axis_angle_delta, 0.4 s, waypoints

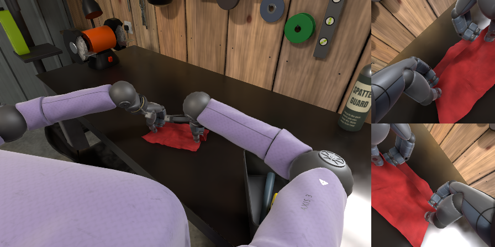R 610 -125 915, 1 1 -100, 100 4 1, 1, tips 17 23 105, 26 40 105, 7 40 105. L 629 20 914, 2 0 -100, -96 29 -2, 1, tips 17 -24 104, 26 -40 105, 7 -40 105. Camera 59 -247 1382, 77 22 -59, 25 -97 -4

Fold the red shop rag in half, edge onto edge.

right position: 0.0 -0.1 -0.2; rotation: -0.48 -0.88 0.00 1.1; gripper: 0.0; thumb: 0.2 1.4 -0.3; index: 0.0 -0.8 -0.4; middle: 0.0 -0.5 -0.1
left position: 0.0 0.1 -0.2; rotation: -0.11 -0.99 0.03 0.9; gripper: 0.0; thumb: 0.1 -1.3 -0.3; index: 0.0 1.0 -0.4; middle: 0.0 0.6 -0.1
